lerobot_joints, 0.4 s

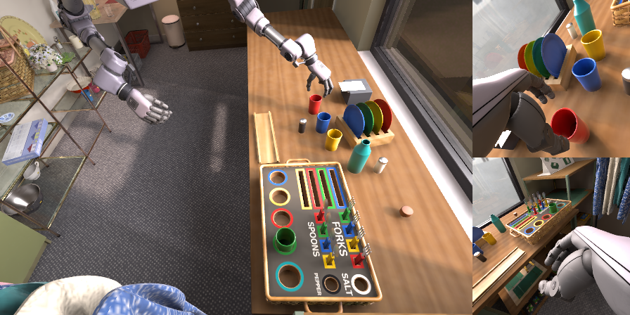R joints -59 3 139 40 -40 15, 177 -156 273, 9 72 -69, 96 -25 -14, 26, tips 15 26 125, 22 67 125, 5 67 125, -13 68 122, -33 68 109. L joints -13 30 83 20 -34 17, 389 501 126, 0 0 -100, -97 -24 0, 69, tips 15 -5 125, 24 -89 126, 5 -89 125, -11 -40 66, -27 -37 59. Torso joints 712. Base. Camera 959 -366 851, -54 34 -77, 62 78 -9
{"right_j1.pos": -59.1, "right_j2.pos": 2.9, "right_j3.pos": 139.2, "right_j4.pos": 39.5, "right_j5.pos": -40.2, "right_j6.pos": 15.2, "right_grip.pos": 27, "right_thumb_x.pos": 15.2, "right_thumb_y.pos": 26.0, "right_thumb_z.pos": 124.5, "right_index_x.pos": 22.3, "right_index_y.pos": 67.4, "right_index_z.pos": 125.3, "right_middle_x.pos": 5.0, "right_middle_y.pos": 66.9, "right_middle_z.pos": 125.4, "right_ring_x.pos": -12.6, "right_ring_y.pos": 67.8, "right_ring_z.pos": 121.8, "right_little_x.pos": -32.5, "right_little_y.pos": 68.3, "right_little_z.pos": 109.5, "left_j1.pos": -12.9, "left_j2.pos": 29.7, "left_j3.pos": 82.6, "left_j4.pos": 19.8, "left_j5.pos": -34.4, "left_j6.pos": 17.2, "left_grip.pos": 72, "left_thumb_x.pos": 14.7, "left_thumb_y.pos": -4.7, "left_thumb_z.pos": 124.6, "left_index_x.pos": 24.3, "left_index_y.pos": -88.7, "left_index_z.pos": 125.8, "left_middle_x.pos": 5.0, "left_middle_y.pos": -89.0, "left_middle_z.pos": 125.3, "left_ring_x.pos": -11.3, "left_ring_y.pos": -39.9, "left_ring_z.pos": 65.9, "left_little_x.pos": -27.0, "left_little_y.pos": -37.4, "left_little_z.pos": 59.1, "t1.pos": 712.3, "forward.pos": 0.0, "left.pos": 0.0, "turn_left.pos": 0.0}

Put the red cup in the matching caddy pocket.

{"right_j1.pos": -59.1, "right_j2.pos": 3.0, "right_j3.pos": 139.2, "right_j4.pos": 39.5, "right_j5.pos": -40.1, "right_j6.pos": 15.3, "right_grip.pos": 27, "right_thumb_x.pos": 15.3, "right_thumb_y.pos": 25.6, "right_thumb_z.pos": 124.5, "right_index_x.pos": 22.3, "right_index_y.pos": 67.2, "right_index_z.pos": 125.6, "right_middle_x.pos": 5.0, "right_middle_y.pos": 67.2, "right_middle_z.pos": 125.4, "right_ring_x.pos": -13.0, "right_ring_y.pos": 67.7, "right_ring_z.pos": 121.8, "right_little_x.pos": -32.4, "right_little_y.pos": 68.4, "right_little_z.pos": 109.4, "left_j1.pos": -11.7, "left_j2.pos": 28.3, "left_j3.pos": 79.6, "left_j4.pos": 19.8, "left_j5.pos": -32.7, "left_j6.pos": 15.5, "left_grip.pos": 72, "left_thumb_x.pos": 14.8, "left_thumb_y.pos": -4.4, "left_thumb_z.pos": 124.6, "left_index_x.pos": 24.4, "left_index_y.pos": -88.4, "left_index_z.pos": 125.7, "left_middle_x.pos": 5.0, "left_middle_y.pos": -89.2, "left_middle_z.pos": 125.3, "left_ring_x.pos": -11.5, "left_ring_y.pos": -39.8, "left_ring_z.pos": 65.1, "left_little_x.pos": -27.4, "left_little_y.pos": -37.6, "left_little_z.pos": 58.4, "t1.pos": 712.2, "forward.pos": 0.1, "left.pos": -0.1, "turn_left.pos": 0.0}
